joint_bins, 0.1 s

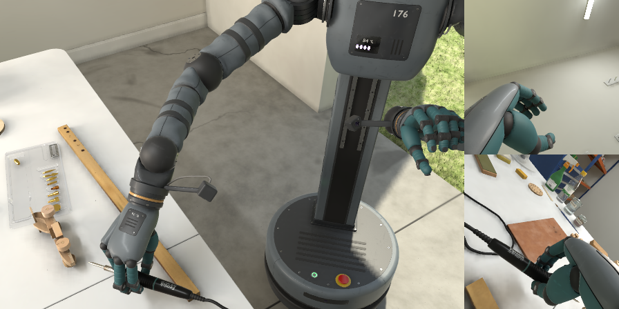R joints 62 40 -50 51 48 -49 20, 644 -365 62, 12 -2 -99, 97 -21 12, 14, tips 15 32 124, 23 60 125, 7 62 125, -10 43 55, -22 42 51. L joints 30 31 -75 127 96 86 -104, 436 80 255, 98 19 -9, -9 1 -100, 39, tips 15 -20 124, 21 -74 126, 4 -74 125, -12 -74 121, -28 -76 109. Torso joints 636. Camera 1064 -104 771, -73 -17 -67, -22 98 0

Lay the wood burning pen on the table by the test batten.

127 125 128 121 128 133 125 0 128 128 128 128 128 128 128 128 128 128 128 128 128 128 128 128 128 128 128 128 128 128 103 128 128 128 128 128 128 128 128 128 128 128 128 128 128 128 128
